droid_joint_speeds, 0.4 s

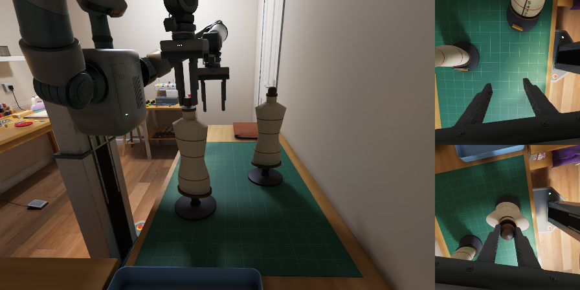R joints 166 19 -146 131 -31 51 156, 389 -150 396, 0 -1 -100, -97 24 0, 30. L joints 120 36 -104 132 -70 74 16, 427 119 308, 2 -7 -100, -97 -26 0, 68. Torso joints 699. Base. Camera 563 -780 528, -13 91 -40, 99 13 -2

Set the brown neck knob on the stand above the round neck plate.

[0.00, 0.00, 0.01, -0.01, 0.01, 0.02, -0.01, 0.67, 0.00, 0.00, 0.00, 0.00, 0.00, 0.00, 0.00, 0.47, 0.000, 0.000, 0.000, 0.000]
